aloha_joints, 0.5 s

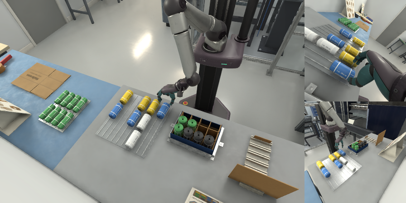R joints 40 51 37 122 77 -68 -11, 435 -186 81, 17 -13 -98, -5 -99 13, 52, tips 15 13 124, 23 81 126, 6 81 125, -10 40 66, -22 39 59. Torso joints 756. Base. Camera 1073 85 955, -55 -31 -78, -37 92 -11
[0.703, 0.888, 0.640, 2.121, 1.351, -1.180, -0.198, 0.55, 0.015, 0.013, 0.124, 0.023, 0.081, 0.126, 0.006, 0.081, 0.125, -0.010, 0.040, 0.066, -0.022, 0.039, 0.059, 0.756, 0.000, 0.000, 0.000]

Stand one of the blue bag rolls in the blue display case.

[0.690, 0.924, 0.626, 2.111, 1.336, -1.194, -0.113, 0.55, 0.015, 0.013, 0.124, 0.023, 0.080, 0.126, 0.006, 0.081, 0.125, -0.010, 0.040, 0.066, -0.021, 0.039, 0.059, 0.756, 0.000, 0.000, 0.000]
